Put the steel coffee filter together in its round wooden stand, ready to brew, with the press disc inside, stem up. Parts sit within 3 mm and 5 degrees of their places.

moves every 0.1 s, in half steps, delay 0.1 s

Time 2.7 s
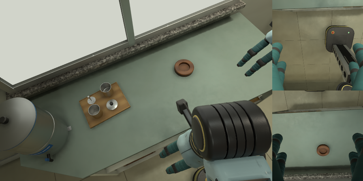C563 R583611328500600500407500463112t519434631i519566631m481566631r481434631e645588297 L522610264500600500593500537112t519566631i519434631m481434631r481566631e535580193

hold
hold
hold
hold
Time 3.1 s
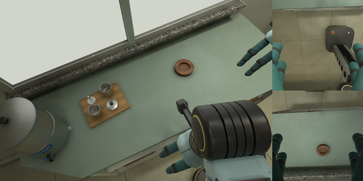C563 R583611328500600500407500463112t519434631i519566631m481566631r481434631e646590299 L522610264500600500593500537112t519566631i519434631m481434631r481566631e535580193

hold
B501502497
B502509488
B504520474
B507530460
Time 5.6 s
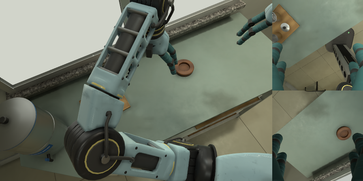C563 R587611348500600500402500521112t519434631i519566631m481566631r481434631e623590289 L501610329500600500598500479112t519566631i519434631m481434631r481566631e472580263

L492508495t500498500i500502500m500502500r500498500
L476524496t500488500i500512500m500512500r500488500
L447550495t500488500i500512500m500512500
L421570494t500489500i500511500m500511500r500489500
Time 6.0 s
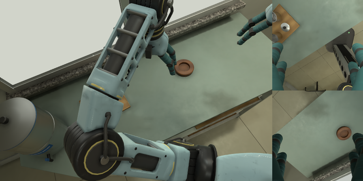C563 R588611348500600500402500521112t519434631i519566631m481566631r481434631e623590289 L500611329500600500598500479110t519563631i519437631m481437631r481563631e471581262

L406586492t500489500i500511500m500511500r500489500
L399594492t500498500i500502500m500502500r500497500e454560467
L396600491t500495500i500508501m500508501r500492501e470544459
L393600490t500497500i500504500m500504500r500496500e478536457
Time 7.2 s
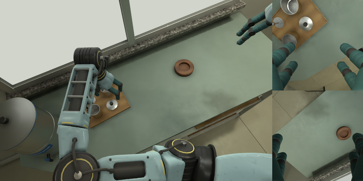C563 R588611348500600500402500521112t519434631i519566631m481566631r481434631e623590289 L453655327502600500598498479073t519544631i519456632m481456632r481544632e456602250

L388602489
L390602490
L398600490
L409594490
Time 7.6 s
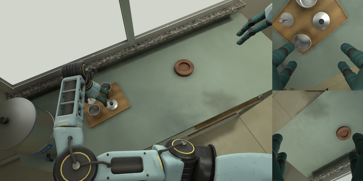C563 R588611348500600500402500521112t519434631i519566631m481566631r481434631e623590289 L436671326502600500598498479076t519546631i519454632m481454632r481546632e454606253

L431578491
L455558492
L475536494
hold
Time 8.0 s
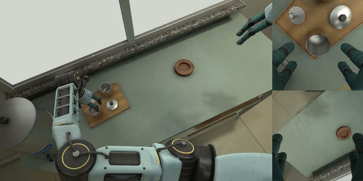C563 R587611348500600500402500521112t519434631i519566631m481566631r481434631e623590289 L424684325501600499598499479076t519546631i519454632m481454632r481546632e452610257

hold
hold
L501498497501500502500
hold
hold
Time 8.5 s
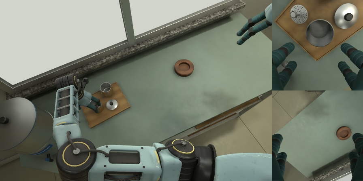C563 R588611348500600500402500521112t519434631i519566631m481566631r481434631e623590289 L422687325500600500598500479076t519546631i519454632m481454632r481546632e452611257

L506498506500494500500
L509498515500486500500
L516504530500482500500
L519510538501480502500
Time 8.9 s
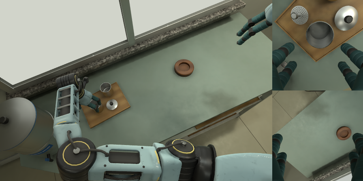C563 R588611348500600500402500521112t519434631i519566631m481566631r481434631e623590289 L423687327500600500598500482076t519546631i519454632m481454632r481546632e452611258

L518516533501478502500
L514518522501480502500
L509512511502484499500
L504506502
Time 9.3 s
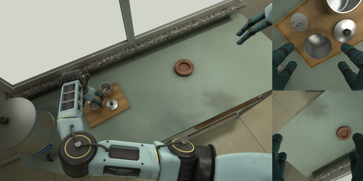C563 R588611348500600500402500521112t519434631i519566631m481566631r481434631e623590289 L425689332500600500600500493076t519546631i519454632m481454632r481546632e451613262

hold
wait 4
L502496496
hold
hold
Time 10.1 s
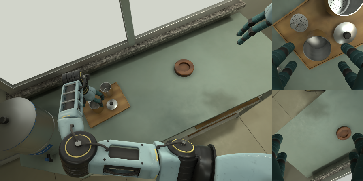C563 R588611348500600500402500521112t519434631i519566631m481566631r481434631e623590289 L425690332500600500600500496076t519546631i519454632m481454632r481546632e451614262

hold
L503510498t500495500i500504500m500504500r500496500
L503524498
L503540498
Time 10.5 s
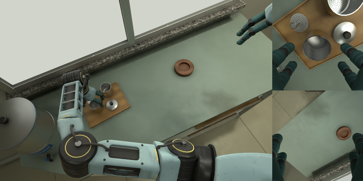C563 R588611348500600500402500521112t519434631i519566631m481566631r481434631e623590289 L426690332500600500600500496073t519544631i519455632m481455632r481545632e451614262

L501546497t500495500i500504500m500504500r500496500
L501540497t500495500i500504500m500504500r500496500
L501532497t500495500r500496500
Lt500495500i500504500m500504500r500496500
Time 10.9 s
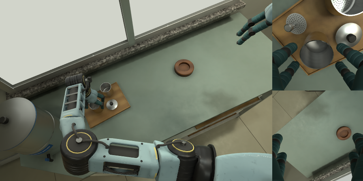C563 R588611348500600500402500521112t519434631i519566631m481566631r481434631e623590289 L426697332500600500600500496062t519538631i519459632m481459632r481540632e451615264

Lt500495500i500504500m500504500r500496500
Lt500495500i500504500m500504500r500495500
Lt500495500i500504500m500504500
Lt500495500i500505500m500505500r500495500
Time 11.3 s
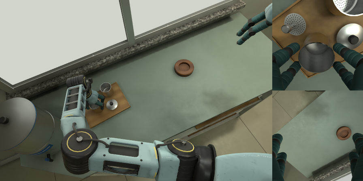C563 R588611348500600500402500521112t519434631i519566631m481566631r481434631e623590289 L426699332500600500600500496053t519532631i519463632m481463632r481536632e451616264

Lt500495500i500505500m500505500r500495500
Lt500499500i500505500m500505500r500495500
Li500500499m500500499r500495500
Lr500494499
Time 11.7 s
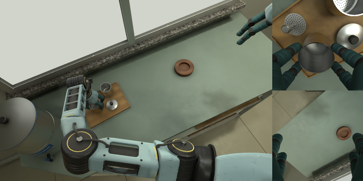C563 R588611348500600500402500521112t519434631i519566631m481566631r481434631e623590289 L426699332500600500600500496048t519530631i519466632m481467632r481531632e451616264

Lr500494499
L502496499r500494500
L503482498t500496499i500505500m500506500r500495499
L504462500t500494499i500510499m500510499r500492498
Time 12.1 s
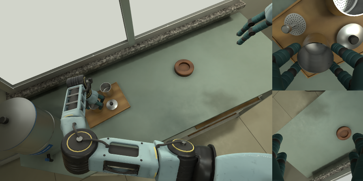C563 R588611348500600500402500521112t519434631i519566631m481566631r481434631e623590289 L426699332500600500600500496049t519530631i519464631m481465631r481527631e451616264

L513430502
L524404509t500495499r500492498
L544398518498500501500
L563406527
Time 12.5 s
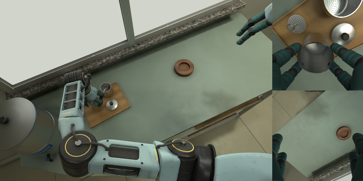C563 R588611348500600500402500521112t519434631i519566631m481566631r481434631e623590289 L427689333500600501600500496046t519528631i519466631m481467631r481527631e451613263

L584430538
L601454546500500500500
L617478553e495526534
L629494557e493542546
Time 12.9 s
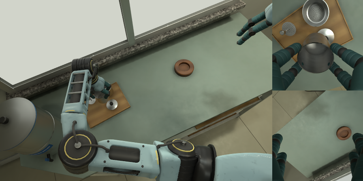C563 R588611348500600500402500521112t519434631i519566631m481566631r481434631e623590289 L440678339499600500600501496046t519528631i519466631m481467631r481526631e452612263

L635504560
L636508562
L637510564
L639512563
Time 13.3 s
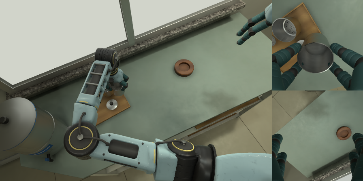C563 R588611348500600500402500521112t519434631i519566631m481566631r481434631e623590289 L461679349499600499600501496046t519528631i519466631m481467631r481526631e451619271

L639512563
L639512563
L639510563
L639510563
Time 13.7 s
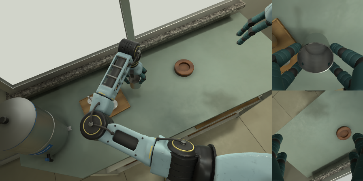C563 R588611348500600500402500521112t519434631i519566631m481566631r481434631e623590289 L482681359500600499600500496046t519528631i519466631m481467631r481526631e454636286

L641510562e583562604
L641510562e587536599
L641510562e587514592
L639510563e595504590
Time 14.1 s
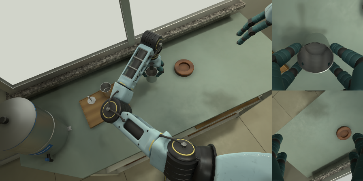C563 R588611348500600500402500521112t519434631i519566631m481566631r481434631e623590289 L503683369500600499600500496046t519528631i519466631m481467631r481526631e466648302

L639510563
L639512563
L638512561
L636514562
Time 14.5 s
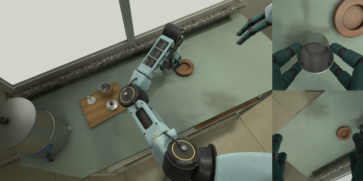C563 R588611348500600500402500521112t519434631i519566631m481566631r481434631e623590289 L524685379500600499600500496046t519528631i519466631m481467631r481526631e482649316

L630518559
L619524554
L592526540
L562526525
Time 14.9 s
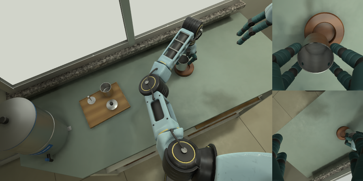C563 R588611348500600500402500521112t519434631i519566631m481566631r481434631e623590289 L544688388499600499600500496046t519528631i519466631m481467631r481526631e501647325

L533520512
L515512505
hold
hold
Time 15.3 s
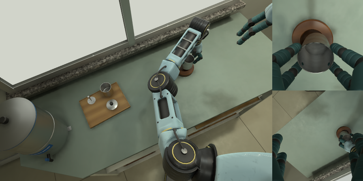C563 R588611348500600500402500521112t519434631i519566631m481566631r481434631e623590289 L550691391499600499600501496046t519528631i519466631m481467631r481526631e510647326

hold
hold
L493498497
L489500497
L486502497
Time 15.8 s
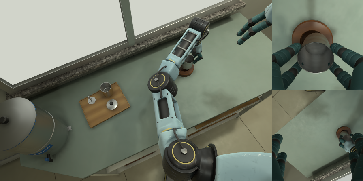C563 R588611348500600500402500521112t519434631i519566631m481566631r481434631e623590289 L550692391500600500600500496046t519528631i519466631m481467631r481526631e510647326

L486506497
L491512496
L493518497
L498524497
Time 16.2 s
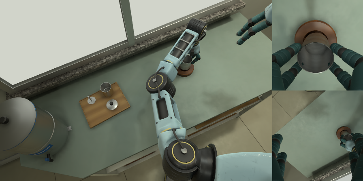C563 R588611348500600500402500521112t519434631i519566631m481566631r481434631e623590289 L548693391500600500600500496046t519528631i519466631m481467631r481526631e508647326

L500526496
L501524497
L501518497
L501512497
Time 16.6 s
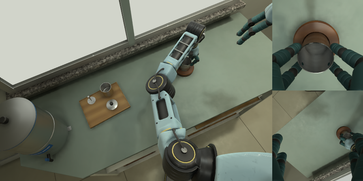C563 R588611348500600500402500521112t519434631i519566631m481566631r481434631e623590289 L547697391500600500600500496046t519528631i519466631m481467631r481526631e508649326

hold
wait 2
Lt500498499i500505499m500504499r500496499
Lt500501500i500501500m500499500r500501500
Lt500502500i500498500m500498500r500502500
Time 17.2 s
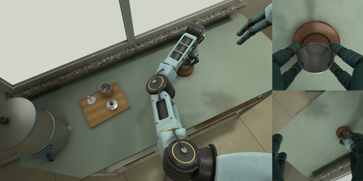C563 R588611348500600500402500521112t519434631i519566631m481566631r481434631e623590289 L547698391500600500600500496047t519529631i519465631m481466631r481527631e508650325

Lt500504500i500496500m500496500r500504500
Lt500512500i500489500m500490500r500514500
Lt500517500i500483500m500483500r500519500
Lt500513500i500489500m500489500r500516500
Lt500507500i500497500m500496500r500509500
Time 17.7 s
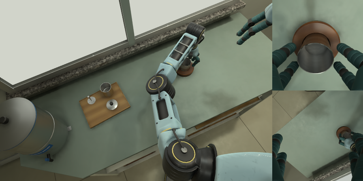C563 R588611348500600500402500521112t519434631i519566631m481566631r481434631e623590289 L547699391500600500600500496072t519542631i519454631m481455631r481541631e508650325

hold
hold
L500490496
L500476496
L491452494
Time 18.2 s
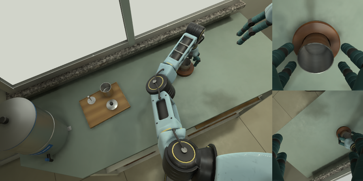C563 R588611348500600500402500521112t519434631i519566631m481566631r481434631e623590289 L547698391500600500600500496076t519546631i519453631m481453631r481546631e508650325

L479428489
L456418482
L433420475
L410438468
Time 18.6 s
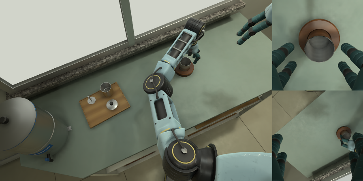C563 R588611348500600500402500521112t519434631i519566631m481566631r481434631e623590289 L545690390500600500600500496076t519546631i519453631m481453631r481546631e504647326

L390458462
L375478457e397494458
L366492453e393494448
L362500451
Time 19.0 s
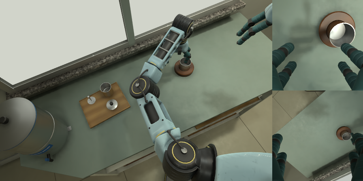C563 R588611348500600500402500521112t519434631i519566631m481566631r481434631e623590289 L529682385500600501600500496076t519546631i519453631m481453631r481546631e490645321

L359504450
L359504450
L359504450
L359504450
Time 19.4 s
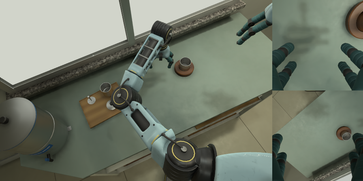C563 R588611348500600500402500521112t519434631i519566631m481566631r481434631e623590289 L508682379500600501600500496076t519546631i519453631m481453631r481546631e474644311

L360504452
L360504452
L360504452
L360504452
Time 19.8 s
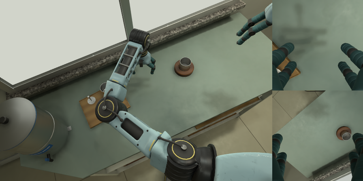C563 R588611348500600500402500521112t519434631i519566631m481566631r481434631e623590289 L486683372500600500600500496076t519546631i519453631m481453631r481546631e462641299

L360504452
L360504452
L360504452
L366508453
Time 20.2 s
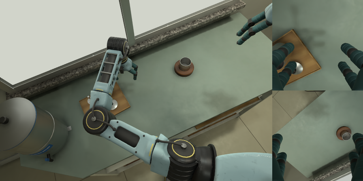C563 R588611348500600500402500521112t519434631i519566631m481566631r481434631e623590289 L464684365500600500600500496076t519546631i519453631m481453631r481546631e455636289

L372512456
L394518461
L424522471
L454518482
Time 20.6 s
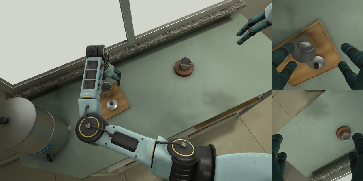C563 R588611348500600500402500521112t519434631i519566631m481566631r481434631e623590289 L444686358500600500600500496076t519546631i519453631m481453631r481546631e452632282

L477512489
hold
hold
L501498497
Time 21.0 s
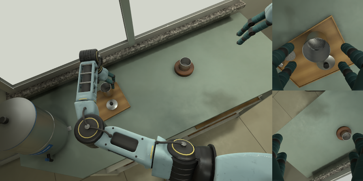C563 R588611348500600500402500521112t519434631i519566631m481566631r481434631e623590289 L438689356500600500600500496076t519546631i519453631m481453631r481546631e452631281

hold
hold
L502510496t500495500i500505500m500505500r500496500
L501524495
L500538493t500495500
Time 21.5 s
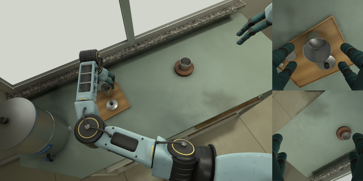C563 R588611348500600500402500521112t519434631i519566631m481566631r481434631e623590289 L438690356500600500600500496073t519544631i519455631m481455631r481545631e452631281

L500544493t500495500i500505500m500505500r500496500
L501540495t500495500i500505500m500505500r500496500
L501532495t500495500m500505500r500496500
L501518497t500495500i500505500m500505500r500496500
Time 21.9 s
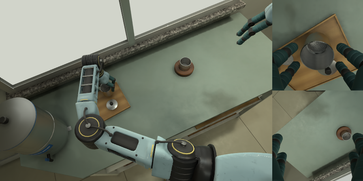C563 R588611348500600500402500521112t519434631i519566631m481566631r481434631e623590289 L438696356500600500600500496061t519538631i519461631m481461631r481541631e452631281

Lt500495500i500505500m500505500r500496500
Lt500495500i500505500m500505500r500495500
Lt500495500i500505500m500505500r500495500
Lt500495500i500505500m500505500r500495500
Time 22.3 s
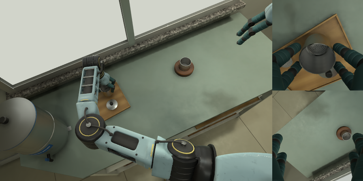C563 R588611348500600500402500521112t519434631i519566631m481566631r481434631e623590289 L437698356500600500600500496051t519532631i519466631m481466631r481536631e452632281

Lt500495500i500505500m500505500r500495500
Lt500501500i500501500m500500499r500495500
Lr500495500
Lr500494500
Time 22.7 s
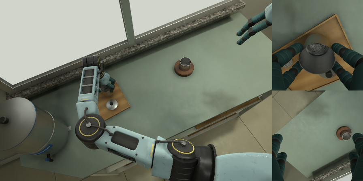C563 R588611348500600500402500521112t519434631i519566631m481566631r481434631e623590289 L437698356500600500600500496047t519531631i519468631m481467631r481531632e452632281

Lt500497500i500504499m500504500r500497499
L503496498t500493499i500509498m500509499r500492498
L506484499i500510498m500510499r500492498
L517468501r500491498
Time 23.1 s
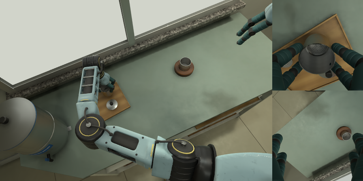C563 R588611348500600500402500521112t519434631i519566631m481566631r481434631e623590289 L438698356500600500600500496045t519530631i519469631m481468631r481529631e452632281

L544450511
L576440521
L606444531
L624452539
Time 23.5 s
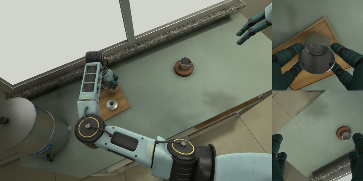C563 R588611348500600500402500521112t519434631i519566631m481566631r481434631e623590289 L445691358500600500600500496045t519529631i519469631m481468631r481529631e452631281

L635464541
L639472544
L642476544
L642478544
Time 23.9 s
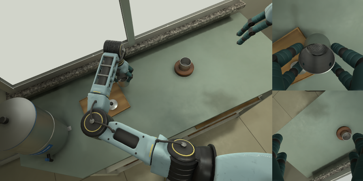C563 R588611348500600500402500521112t519434631i519566631m481566631r481434631e623590289 L465686365499600500600501496045t519529631i519469631m481468631r481529631e455635287

L644476543
L644476543
L644478543
L644478543
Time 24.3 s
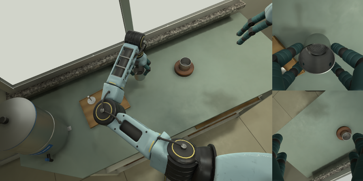C563 R588611348500600500402500521112t519434631i519566631m481566631r481434631e623590289 L487683372499600500600501496045t519529631i519469631m481468631r481529631e462642299

L644478543
L644478543
L644478543e593490575
L644478543e596480568
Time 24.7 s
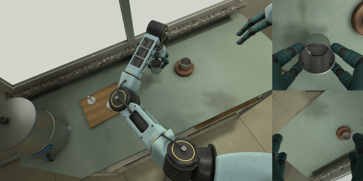C563 R588611348500600500402500521112t519434631i519566631m481566631r481434631e623590289 L509680379500600499600500496045t519529631i519469631m481468631r481529631e474645311

L644478543
L641480543
L637486540
L625494536
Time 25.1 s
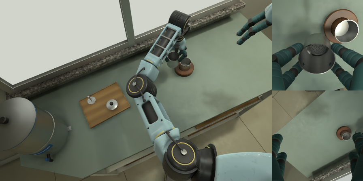C563 R588611348500600500402500521112t519434631i519566631m481566631r481434631e623590289 L531677386500600499600500496045t519529631i519469631m481468631r481529631e490642322

L599502528
L568510519
L538510509
hold
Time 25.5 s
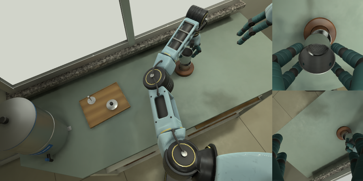C563 R588611348500600500402500521112t519434631i519566631m481566631r481434631e623590289 L546678391499600499600501496045t519529631i519469631m481468631r481529631e505639327

hold
L502500496502500499500
hold
L501498497
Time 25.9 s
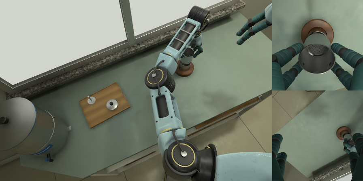C563 R588611348500600500402500521112t519434631i519566631m481566631r481434631e623590289 L547679391500600500600500496045t519529631i519469631m481468631r481529631e507639327

hold
L501504497
L501510497
L501518497
L501522497
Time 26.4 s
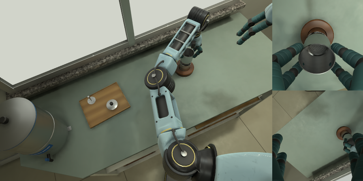C563 R588611348500600500402500521112t519434631i519566631m481566631r481434631e623590289 L547680391500600500600500496045t519529631i519469631m481468631r481529631e507639327

L501522497
L502518496
L502512496
hold
